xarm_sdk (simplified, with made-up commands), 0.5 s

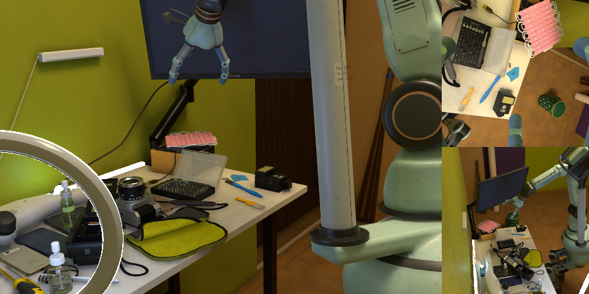R 450 275 332, 54 8 -84, 44 -88 20, 129, tips 0 -73 147, 62 36 147, -62 36 147. Camera -707 589 466, 92 -30 -27, -32 -95 -3
arm.set_servo_cartesian([450.4, 274.6, 332.1, 166.3, -30.7, 33.5])
arm.set_gripper_position(771)
arm.move_thumb(0.0, -73.2, 146.8)
arm.move_index(62.3, 36.2, 147.1)
arm.move_middle(-62.2, 36.2, 147.2)

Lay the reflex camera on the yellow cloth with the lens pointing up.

arm.set_servo_cartesian([407.0, 356.7, 248.7, 177.0, -29.9, 31.6])
arm.set_gripper_position(749)
arm.move_thumb(0.0, -71.1, 146.1)
arm.move_index(61.1, 35.5, 146.5)
arm.move_middle(-61.1, 35.5, 146.5)
